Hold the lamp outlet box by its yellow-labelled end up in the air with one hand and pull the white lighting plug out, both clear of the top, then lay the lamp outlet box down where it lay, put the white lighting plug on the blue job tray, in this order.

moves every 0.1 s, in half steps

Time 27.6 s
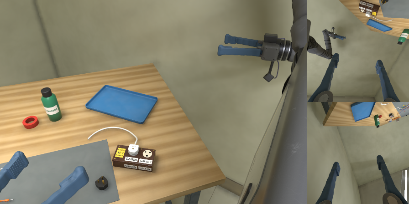C539 R557587429409507541459488410124e585505409 L454586308539507592409519537124e479642219

R500500500500500500460 L500500500500500500464
R498500501502500499460 L501502502497498499500
R496502502507498495460 L501504506494496496500
R492504506515496489500 L503512512486490493500
R486506508523494484460 L504518520476486490500
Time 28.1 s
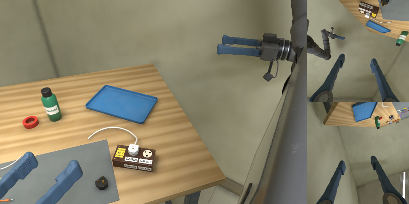C539 R556587429409508540459494409075e584505409 L455587309536510593408523533088e479642219

R481508512531494480463 L505526526468480485500
R478508514536492476500 L504528531464478483500
R477508516539492475500 L505530533462476482500
R477508516540492472500 L507530532460474482500e466488508
R476508515541492474500 L506532530460474482500
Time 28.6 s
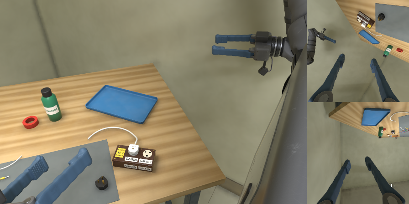C539 R552589432409514538466524409050e578504408 L456592315524531592409539511088e475640219

R475508513541490474500 L506532530460474482500
R475508513539488475500 L507534532460474482500
R472506512539488475500 L508534534460474482500
R472506512539488475500e467486488 L508534534460474482500e421456509
R472504512541488474500 L508534534460474482500e408440504
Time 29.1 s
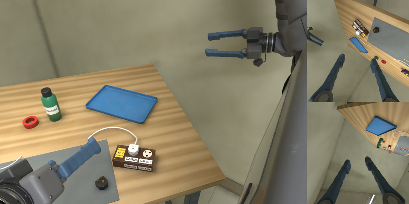C539 R547590435409520535480553418050e571502407 L458599322513553583415549482088e463635222

R472504510541486474500 L508534534462476482500e399428504
R472504510539486475500 L509536535462476482500e399420513
R471504508539484475500 L509536535462476482500e402416526
R469502509540484476500 L509538537460474482500e409412541
R471502508540484476500 L511538537460474482500e418412552
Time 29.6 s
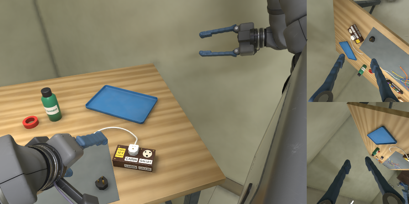C539 R541591437409527532499576435050e564500404 L460607329508573567427550454088e444619226

R468502507540484476500 L512538538460474482500e427414559
R470502506538484477500 L510540539462476482500e439416565
R469502504538482477500 L511540541462476482500e448418572
R468500503538482477500 L512542543462476482500e459422576
R466500501538480477500 L515542546462476482500e467426581
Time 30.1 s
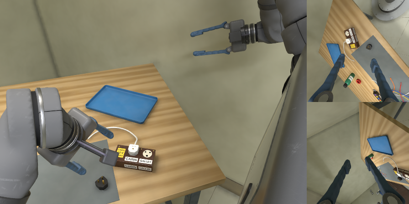C539 R534591438410533530520589459050e556498400 L462615338508589546443542429088e431602240

R468498501539480479500 L515544546462474482500e477430584
R468500501539480479500 L517544549462474482500e485432587
R468498501539480479500 L517546551462474482500e493436592
R466498497539478479500 L517550556462476482500e504446596
R468498496539478479500 L518554562462476482500
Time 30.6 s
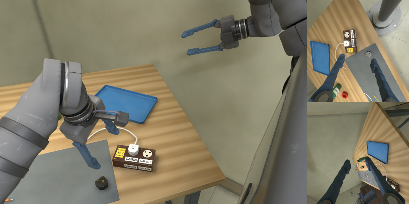C539 R528591438412539526537592489050e549495396 L466625348514597521462525411088e428589258

R469498494539476479500 L520558568462476482500
R469498494537478480500 L522562571462476482500
R469498494535478481500 L523564575464476483500
R473498494531482485500 L523558569470478487500
R480498498523486488500 L519546555478484490500
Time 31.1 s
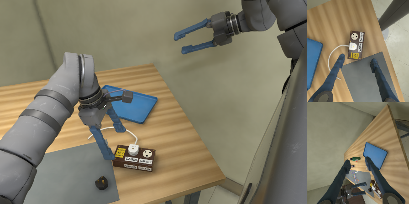C539 R522591437414545524549585518050e541494390 L471637362524597499479504402088e438586280

R488500497514490492500 L512528534487490495500
L505514517
R497500499
hold
hold
hold
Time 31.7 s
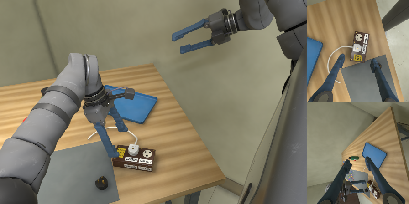C539 R520590437414546523551583523050e539494388 L472640366526597495482500402088e442586286

L502512499
L506526498
L508552494500502500500
L512568493
L512576493
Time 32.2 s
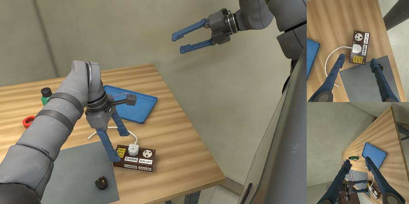C539 R520590436414546523551583523050e539494388 L473646365526597495481500402088e443590286

L510570493500502500500
L507554497
L504536498
L502520499
hold
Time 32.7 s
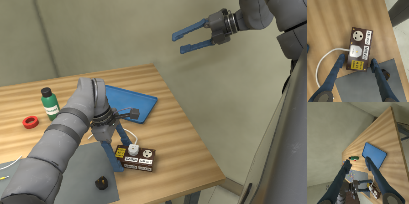C539 R520590437414546523551583523050e539494388 L474657364526597495480500402088e446595285

L500504500
hold
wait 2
L500500500500500500460
L500500500500500500460
L500500500500500500460
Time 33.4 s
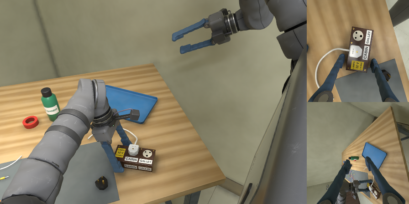C539 R520590436414546523551583523050e539494388 L474657364525597495480500402086e446595285

L500500500500500500460
L500500500500500500460
L500500500500500500490
L500500500500500500490
L500500500500500500490
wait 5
R497500499504498498500 L500492500
R492498497509494496500 L500480500
R486498493518488492500 L501452502500496500500e492484501
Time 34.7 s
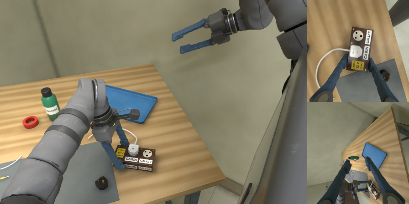C539 R520590436414546523551582525050e539494388 L474656364525597495480500402064e446595285

R478498490525482487500 L501426506502492499500
R473498488532478484500 L502396510502488499500
R470496487534474483500e475490467 L503380512504484498500
R470496485536472483500e477488466 L503380518503478497500
R471496484536472483500e479488466 L506392524505474496500
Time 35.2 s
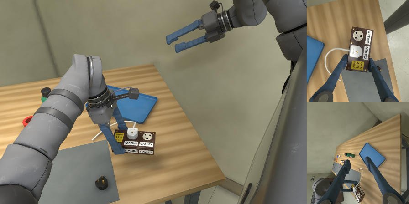C539 R515590434416550520553569549050e534492383 L475637366526597499489502401064e442587285

R471496484536472483500 L509420537505468496500
R472498481536470483500 L511444547507462497500
R472496481536470483500 L513466557508456499500e514498518
R474498479537470484500 L513476562510452498500e511498515
R474496479535470485500 L514480564512452497500e511496515
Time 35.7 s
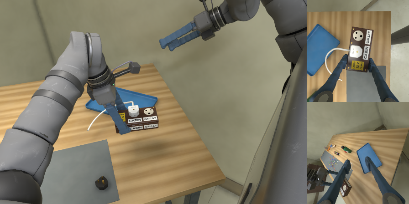C539 R509589431419556517548547574050e529490375 L477625375526596511516507402064e444584289

R475498478535468485500 L514480564512452497500e513500516
R475498478534468483500 L512482564512452497500e513498516
R476496475535466485500 L512482564512450497500e515496520
R478496474535466485500 L512482564512450497500e513488521
R480496474533466486500 L514480564512450497500e511480521
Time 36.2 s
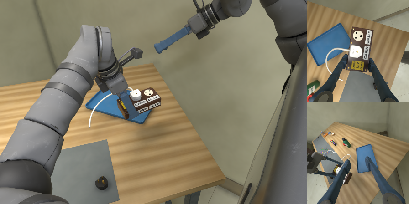C539 R504589426422561513532522592050e525489367 L480622388521594526549513414064e447583293

R480498474533466486500 L514480564512452497500e509472522
R480500474533466486500 L511480563511452495500e512468523
R482500473531466487500 L511480563511452495500e515472526
R484500472531466487500 L511480563512452497500e521470528
R485498469532464489500 L512480560510454498500e526478530
